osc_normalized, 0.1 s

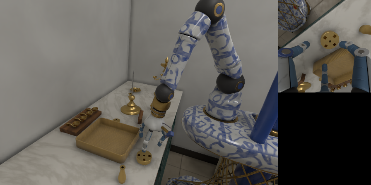R 350 230 78, 15 7 -99, 88 45 16, 90, tips 0 -53 147, 46 26 147, -46 27 147. Base. Camera 223 780 555, 30 -87 -39, -93 -36 7

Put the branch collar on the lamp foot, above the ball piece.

[-0.016, 0.029, -0.030, -0.005, 0.011, 0.008, -0.26, 0.000, 0.000, 0.000, 0.000, 0.000, 0.000, 0.000, 0.000, 0.000, 0.000, 0.000, 0.000]
